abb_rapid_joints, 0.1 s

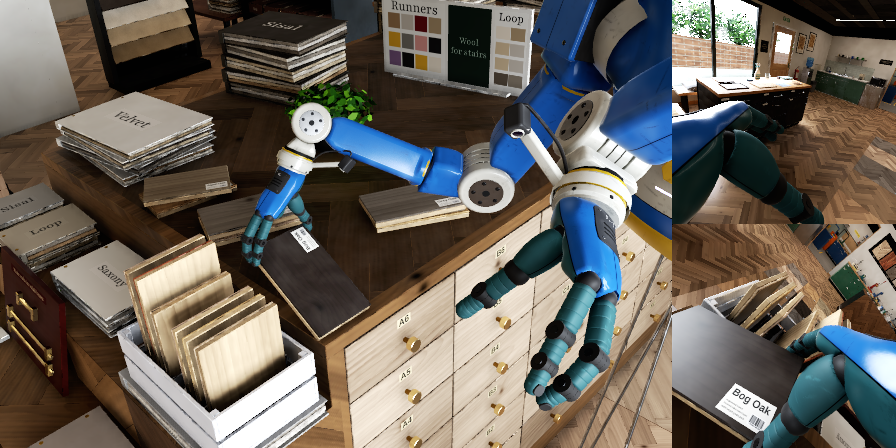R joints 20 17 23 91 35 -89 -47, 582 -364 98, 3 -6 -100, 83 55 -1, 96, tips 16 -20 119, 22 112 121, 4 110 124. L joints -40 147 46 143 -117 98 20, 469 296 392, 79 14 -59, 9 -99 -12, 96, tips 15 12 123, 21 -106 124, 4 -106 125. Torso joints 798. Camera 660 679 765, -15 -84 -52, -97 22 -8
T_ROB_R: MoveAbsJ [19.6,17.4,23.4,91.4,35.2,-88.5,-47.5], vmax, fine, tool0;
T_ROB_R: g_MoveTo 96.0;
T_ROB_R: Set_thumb [15.5,-19.5,119.2];
T_ROB_R: Set_index [21.6,111.6,120.9];
T_ROB_R: Set_middle [4.3,110.3,123.5];
T_ROB_L: MoveAbsJ [-39.6,146.5,46.1,142.5,-116.5,98.0,20.4], vmax, fine, tool0;
T_ROB_L: g_MoveTo 96.0;
T_ROB_L: Set_thumb [15.1,11.9,123.1];
T_ROB_L: Set_index [21.2,-105.6,124.3];
T_ROB_L: Set_middle [4.1,-106.2,125.3];
Set_torso [797.9];

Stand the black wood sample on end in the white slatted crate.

T_ROB_R: MoveAbsJ [16.4,15.5,19.0,102.9,27.4,-88.0,-45.5], vmax, fine, tool0;
T_ROB_R: Set_thumb [14.6,2.8,124.3];
T_ROB_R: Set_index [20.2,87.1,126.7];
T_ROB_R: Set_middle [4.5,95.8,125.7];
T_ROB_L: MoveAbsJ [-39.6,146.5,46.1,142.6,-116.6,97.9,20.4], vmax, fine, tool0;
